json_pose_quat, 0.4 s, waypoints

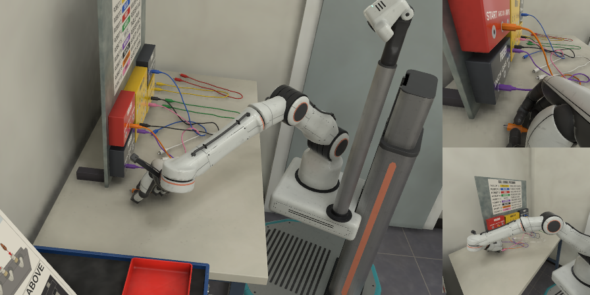R 515 537 -2, 52 13 -84, 25 -97 0, 0, tips 25 51 153, 27 80 155, 9 61 98, -14 57 88, -30 56 79. Base. Camera -102 1474 918, 30 -78 -55, -90 -42 11
{"arm": {"position": [0.515, 0.537, -0.002], "rotation": [0.034, -0.952, -0.120, -0.280], "gripper": 0.000, "thumb": [0.025, 0.051, 0.153], "index": [0.027, 0.080, 0.155], "middle": [0.009, 0.061, 0.098], "ring": [-0.014, 0.057, 0.088], "little": [-0.030, 0.056, 0.079]}, "base": [0.000, 0.000, 0.000]}

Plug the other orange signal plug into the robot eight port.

{"arm": {"position": [0.514, 0.536, 0.015], "thumb": [0.026, 0.062, 0.149], "index": [0.028, 0.069, 0.150], "middle": [0.009, 0.061, 0.091], "ring": [-0.015, 0.058, 0.081], "little": [-0.030, 0.058, 0.075]}}
